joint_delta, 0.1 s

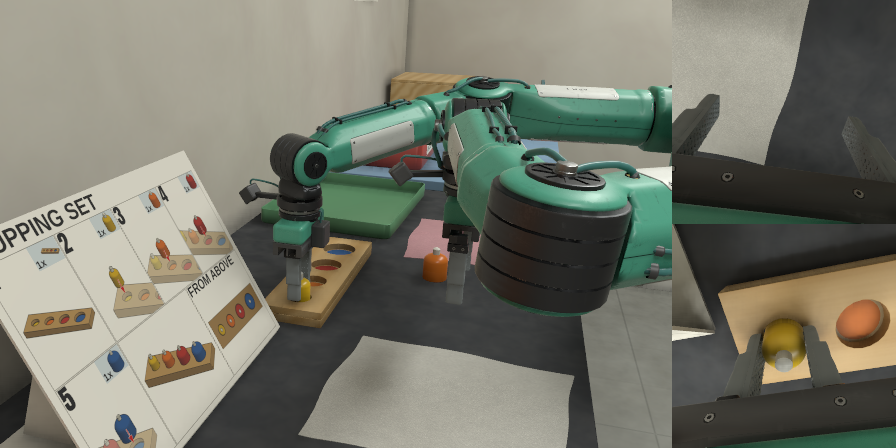R joints 92 -9 -104 45 101 -82 53, 703 111 43, 0 -1 -100, 0 -100 1, 34. L joints 93 48 -87 127 94 -92 80, 449 173 122, 0 -1 -100, 1 -100 1, 110. Torso joints 536. Base. Camera 387 1045 478, 25 -91 -32, -96 -28 3

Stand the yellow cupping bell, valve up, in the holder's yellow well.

R500499500497500499499514 B500500500
